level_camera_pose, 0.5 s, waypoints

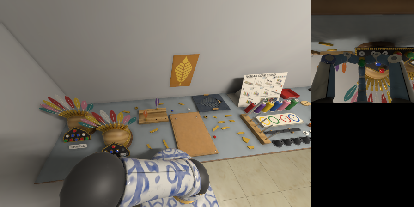R -183 696 175, -9 61 79, -89 -40 21, 16, tips 0 -17 131, 14 8 131, -13 7 131. Base. Camera 1609, 0 74 67, 100 0 0
R454674294491561579411460521016t500500500i500500500m500500500 B500500500

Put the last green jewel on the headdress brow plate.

R454678300491561578411460521001t500505497i493496495m506496496
